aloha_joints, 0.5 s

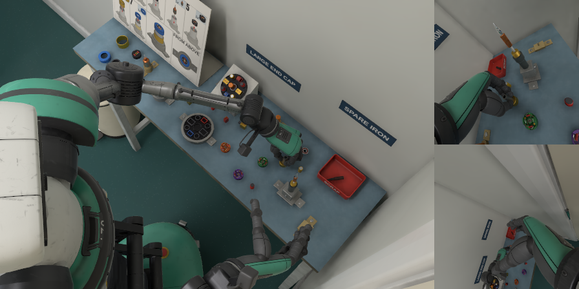R joints 17 13 -20 139 22 -83 110, 436 -10 378, 34 92 -22, 80 -40 -44, 96, tips 15 -12 123, 21 106 124, 4 106 125, -13 107 122, -28 104 102. L joints 22 42 -31 87 53 -48 -11, 525 243 35, 5 -2 -100, -87 48 -5, 5, tips 16 -36 124, 24 -55 125, 6 -57 125, -10 -40 64, -21 -39 57. Torso joints 389. Base. Camera 320 -202 1166, 2 41 -91, 99 -11 -3
[0.378, 0.732, -0.537, 1.525, 0.928, -0.835, -0.200, 0.05, 0.016, -0.036, 0.124, 0.024, -0.055, 0.125, 0.006, -0.057, 0.125, -0.010, -0.040, 0.064, -0.021, -0.039, 0.057, 0.297, 0.232, -0.349, 2.426, 0.391, -1.441, 1.927, 1.00, 0.015, -0.012, 0.123, 0.021, 0.106, 0.124, 0.004, 0.106, 0.125, -0.013, 0.107, 0.122, -0.028, 0.104, 0.102, 0.389, 0.000, 0.000, 0.000]

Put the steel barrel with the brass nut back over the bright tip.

[0.487, 0.784, -0.538, 1.544, 1.189, -0.986, -0.491, 0.00, 0.016, -0.046, 0.121, 0.023, -0.049, 0.123, 0.006, -0.051, 0.122, -0.010, -0.040, 0.060, -0.021, -0.039, 0.053, 0.297, 0.232, -0.348, 2.427, 0.392, -1.440, 1.927, 1.00, 0.015, -0.012, 0.123, 0.021, 0.106, 0.124, 0.004, 0.106, 0.125, -0.013, 0.107, 0.122, -0.028, 0.104, 0.102, 0.389, 0.000, 0.000, 0.000]
